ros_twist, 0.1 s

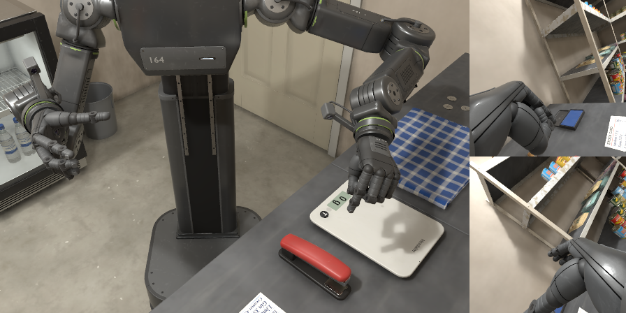R 537 -99 308, 27 95 12, 96 -27 -2, 81, tips 13 -10 103, 18 89 104, 3 90 105, -11 90 102, -24 88 86. L 566 296 179, 49 -35 -80, -87 -9 -49, 0, tips 18 -37 67, 14 -41 104, 6 -37 62, -8 -34 56, -18 -32 50. Camera 1039 114 673, -77 0 -63, 1 100 -2

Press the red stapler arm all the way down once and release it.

right_twist: {linear: {x: 0.000, y: 0.000, z: 0.000}, angular: {x: 0.00, y: 0.00, z: 0.00}}
right_gripper: {position: 0.081}
right_thumb: {thumb_x: 0.000, thumb_y: 0.000, thumb_z: 0.000}
right_index: {index_x: 0.000, index_y: 0.000, index_z: 0.000}
right_middle: {middle_x: 0.000, middle_y: 0.000, middle_z: 0.000}
right_ring: {ring_x: 0.000, ring_y: 0.000, ring_z: 0.000}
right_little: {little_x: 0.000, little_y: 0.000, little_z: 0.000}
left_twist: {linear: {x: 0.036, y: -0.021, z: -0.120}, angular: {x: 0.57, y: -0.04, z: -0.45}}
left_gripper: {position: 0.000}
left_thumb: {thumb_x: 0.000, thumb_y: 0.000, thumb_z: 0.000}
left_index: {index_x: 0.000, index_y: 0.000, index_z: 0.000}
left_middle: {middle_x: 0.000, middle_y: 0.000, middle_z: 0.000}
left_ring: {ring_x: 0.000, ring_y: 0.000, ring_z: 0.000}
left_little: {little_x: 0.000, little_y: 0.000, little_z: 0.000}
